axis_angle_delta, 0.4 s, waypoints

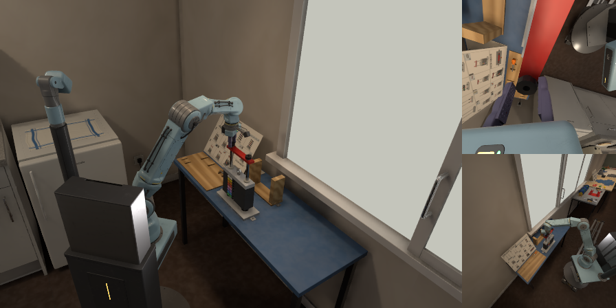R 483 -285 333, -1 1 -100, -98 20 1, 40. Base. Camera -909 -572 1108, 85 17 -50, 22 -98 3

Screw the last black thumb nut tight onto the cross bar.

position: 0.1 -1.4 0.0; rotation: 0.01 0.00 1.00 39.5
base: 0.0 0.0 0.0
